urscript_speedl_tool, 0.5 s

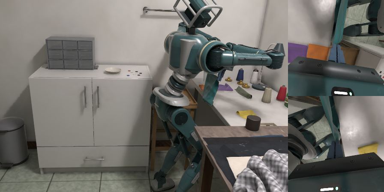R 506 477 1642, -22 98 -2, 97 22 7, 2. L 487 479 1870, -20 95 -26, -98 -21 -5, 1. Base. Camera 1416, 1 35 94, 100 -4 0

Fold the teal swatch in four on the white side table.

speedl(in_tool([0.001, 0.121, 0.054, 0.03, -0.01, 0.00]), a=5) # right
rq_move(255) # right
speedl(in_tool([-0.016, -0.121, 0.054, 0.00, 0.00, 0.00]), a=5) # left
rq_move(255) # left
set_base([0.000, 0.000, 0.000])
